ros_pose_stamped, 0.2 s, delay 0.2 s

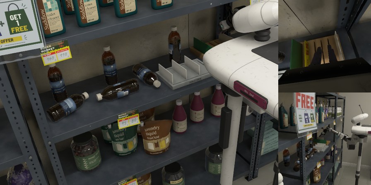R 852 -377 1107, 69 0 -72, 0 -100 0, 21. Base. Camera -581 787 1881, 78 -32 -54, -44 -89 -10
pose: {position: {x: 0.8519, y: -0.3773, z: 1.1067}, orientation: {x: -0.927, y: -0.001, z: -0.375, w: 0.001}}
gripper: {position: 0.0210}
base: {forward: 0.0000, left: 0.0000, turn_left: 0.000}

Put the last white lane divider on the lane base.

pose: {position: {x: 0.8741, y: -0.4312, z: 1.0964}, orientation: {x: -0.926, y: 0.000, z: -0.377, w: -0.002}}
base: {forward: 0.0000, left: 0.0002, turn_left: 0.000}
